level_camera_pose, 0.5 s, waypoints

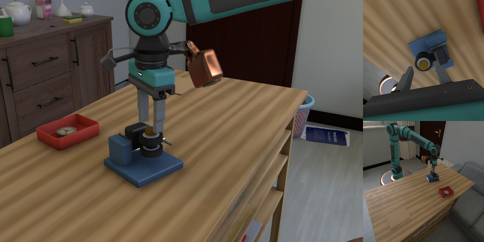R -60 342 772, -2 100 0, -55 -1 84, 52. Camera 1246, 0 40 91, 100 -1 0
R485586443498600500445499584052

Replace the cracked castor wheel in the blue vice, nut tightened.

R490572443474596503426478564077
